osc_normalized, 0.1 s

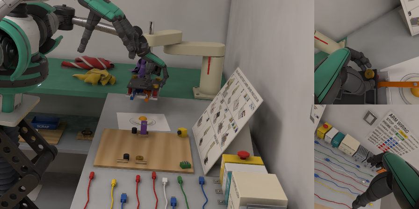R 393 -472 456, 0 0 -100, 100 0 0, 96, tips 15 -12 123, 21 106 124, 4 106 125, -13 107 122, -28 104 102. L 466 426 136, -1 -1 -100, -93 -38 1, 30, tips 15 -25 125, 24 -69 125, 6 -69 125, -10 -41 58, -22 -41 52. Base. Camera 566 -1638 713, -4 95 -31, 99 7 8

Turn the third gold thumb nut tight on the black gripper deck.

[0.000, 0.000, 0.000, 0.000, 0.000, 0.000, -1.00, 0.000, 0.000, 0.000, 0.000, 0.000, 0.000, 0.000, 0.000, 0.000, 0.000, 0.000, 0.000, 0.000, 0.000, 0.000, 0.000, 0.005, -0.002, 0.009, 0.005, 0.330, 0.33, 0.000, 0.000, 0.000, -0.006, 0.002, 0.000, 0.000, 0.000, 0.000, 0.001, 0.006, 0.024, -0.006, -0.001, -0.006, 0.000, 0.000, 0.000]
